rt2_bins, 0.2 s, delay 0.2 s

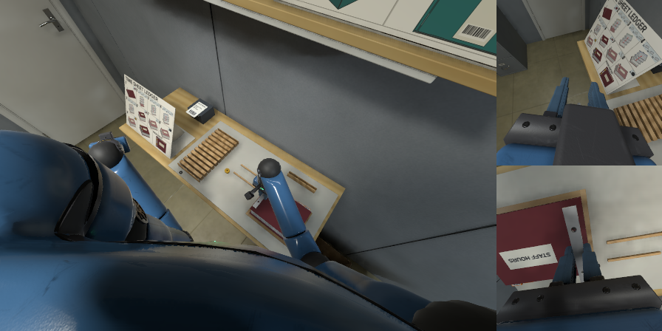R 403 40 123, 0 0 -100, 38 93 0, 17. L 350 601 349, 47 67 -58, 70 -68 -21, 36. Base. Head 17 60. Camera 95 20 887, 48 14 -86, 29 -96 0

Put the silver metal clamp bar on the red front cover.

0 128 128 125 128 128 128 254 128 128 128 128 128 128 156 128 128 128 128 128
